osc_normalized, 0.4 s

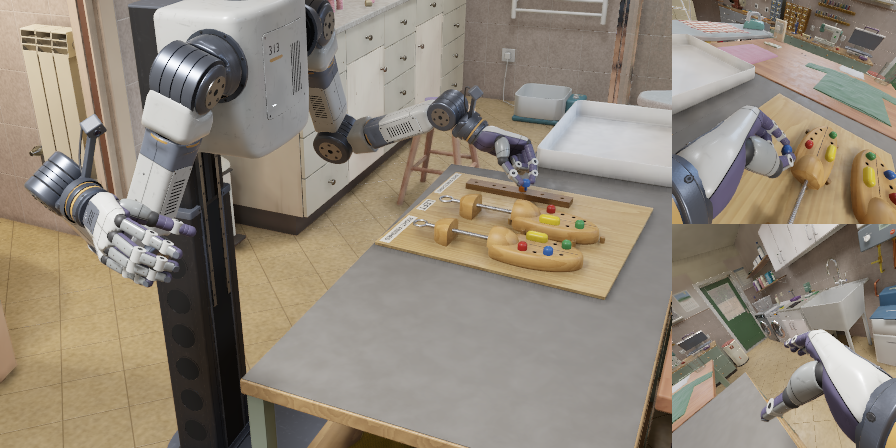R 225 -513 253, 87 31 -38, 40 -90 18, 96, tips 15 -12 123, 21 106 124, 4 106 125, -13 107 122, -28 104 102. L 540 255 84, 50 -57 -65, -75 -66 0, 5, tips 15 -32 124, 16 -59 125, 7 -45 65, -10 -42 58, -22 -42 52. Base. Camera 788 -1280 725, -36 82 -44, 92 39 -3

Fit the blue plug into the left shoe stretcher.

[0.000, 0.000, 0.000, 0.000, 0.000, 0.000, -1.00, 0.000, 0.000, 0.000, 0.000, 0.000, 0.000, 0.000, 0.000, 0.000, 0.000, 0.000, 0.000, 0.000, 0.000, 0.000, 0.497, -0.231, 0.012, 0.000, 0.000, 0.000, 1.00, 0.003, -0.006, 0.000, 0.000, 0.000, 0.000, 0.000, -0.004, -0.007, 0.001, -0.007, -0.007, 0.000, 0.000, 0.000, 0.000, 0.000, 0.000]
